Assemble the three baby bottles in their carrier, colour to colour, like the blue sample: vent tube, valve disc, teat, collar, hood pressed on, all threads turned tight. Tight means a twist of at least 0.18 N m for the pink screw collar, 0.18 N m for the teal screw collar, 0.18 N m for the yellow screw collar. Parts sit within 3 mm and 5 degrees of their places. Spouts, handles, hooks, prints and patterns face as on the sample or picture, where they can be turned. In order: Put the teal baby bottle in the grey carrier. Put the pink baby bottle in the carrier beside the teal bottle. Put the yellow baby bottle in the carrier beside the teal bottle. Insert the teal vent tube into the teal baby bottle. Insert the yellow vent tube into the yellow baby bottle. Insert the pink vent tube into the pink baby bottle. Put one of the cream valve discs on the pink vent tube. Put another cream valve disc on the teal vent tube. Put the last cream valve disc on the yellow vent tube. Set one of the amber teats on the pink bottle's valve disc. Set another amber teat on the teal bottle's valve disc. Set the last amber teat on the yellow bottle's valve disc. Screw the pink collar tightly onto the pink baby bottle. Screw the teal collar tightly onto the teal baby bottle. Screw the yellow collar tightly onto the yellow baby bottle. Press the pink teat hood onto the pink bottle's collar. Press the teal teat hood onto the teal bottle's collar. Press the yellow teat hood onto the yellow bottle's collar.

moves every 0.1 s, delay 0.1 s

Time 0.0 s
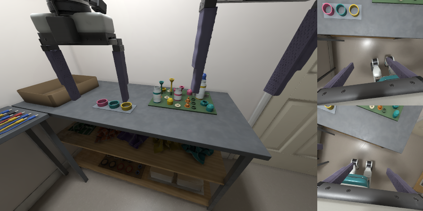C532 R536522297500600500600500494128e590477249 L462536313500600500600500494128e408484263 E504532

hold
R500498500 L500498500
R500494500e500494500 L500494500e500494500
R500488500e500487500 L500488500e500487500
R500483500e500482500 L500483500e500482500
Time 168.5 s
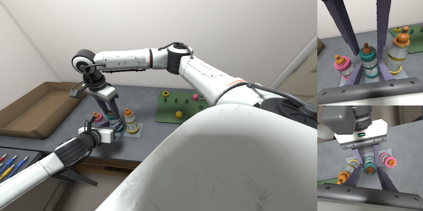C546 R443604333499600501403499525059e518539344 L443619335509557582599500490052e400562217 E453545

R500500500501448499500
R500500500500448500500
R500500500500448500500
R500500500501448499500
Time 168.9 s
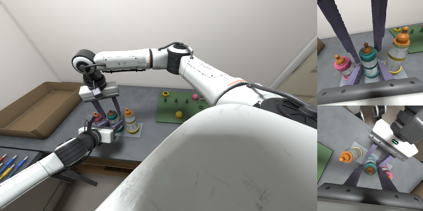C546 R443604333499600501409499458059e518539343 L443619335509557582599500490052e400562217 E453545

R500500499501448499500
R500500500500448499500
R500500500500448500500
R500500500500448500500e502496501
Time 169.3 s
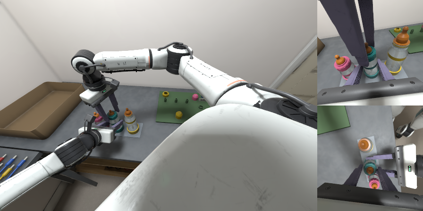C546 R443604333499600501475501403059e518539343 L443619335509557581599500490052e400562217 E453545

R500500500500447499500
R500500500501447499500
R500500500501448500500
R500500501500448499500
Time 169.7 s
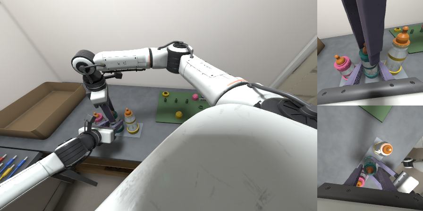C546 R443604333499600502543502410059e518538343 L443619335509557581599500490052e400562217 E453545

R500500500500448499500
R500500499500448499500
R500500500500448499500
R500500500500448499500
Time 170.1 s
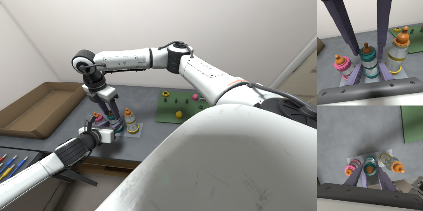C546 R443604333499600501594501466059e518538343 L443619335509557582599500490052e400562217 E453545

R500500500501448500500
R500500500501448500500
R500500500500448499500
R500500500500448499500
